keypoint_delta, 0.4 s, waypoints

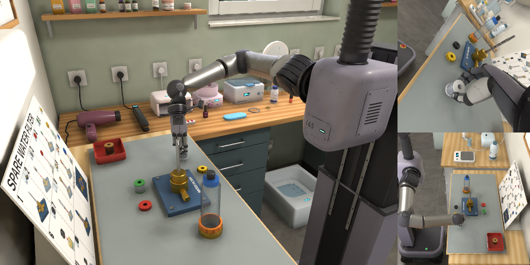R -59 480 836, 0 100 0, 7 0 -100, 24, tips 13 20 104, 21 57 106, 5 56 105, -9 34 50. Base. Camera 533, 0 45 89, 100 1 0

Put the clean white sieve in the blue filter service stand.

R500426492500500486498500515t502518495i498491498m500491497r500501498 B500500500
